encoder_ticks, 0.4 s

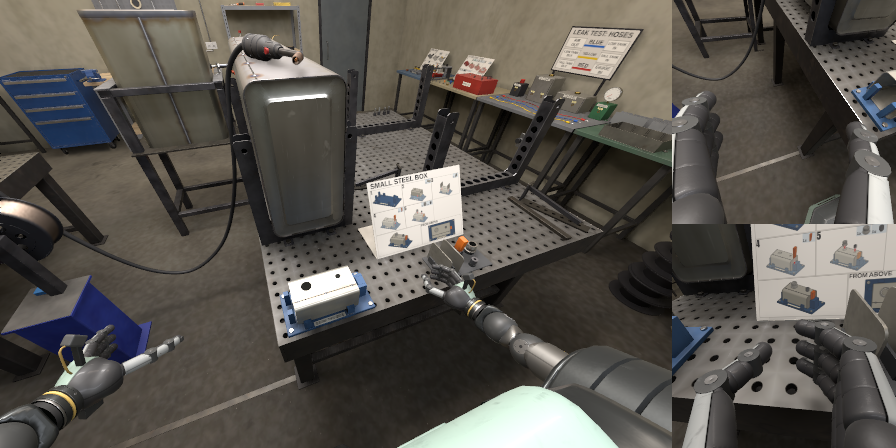R joints -36 48 5 93 8 20 138, 486 -498 76, 97 15 -20, 14 -99 -3, 24, tips 0 -22 145, 23 20 147, 0 20 147, -23 20 147. L joints -26 39 20 133 -44 -27 147, 492 291 198, 79 -31 -52, -36 -93 1, 126, tips 0 76 145, 23 -74 147, 0 -74 147, -23 -74 147. Torso joints 804. Base. Head -20 41. Camera 130 -29 739, 71 -26 -66, -34 -94 0
1634,2593,2102,3108,2143,2272,3623,24,0,-22,145,23,20,147,0,20,147,-23,20,147,1754,2495,2275,3560,1544,1742,3720,126,0,76,145,23,-74,147,0,-74,147,-23,-74,147,804,0,0,2048,1819,2517

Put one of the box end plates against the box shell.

1630,2530,2148,3065,2220,2242,3605,24,0,-21,145,23,20,146,0,20,146,-23,20,147,1756,2495,2275,3560,1544,1741,3722,126,0,76,145,23,-74,147,0,-74,147,-23,-74,147,804,0,0,2048,1819,2517
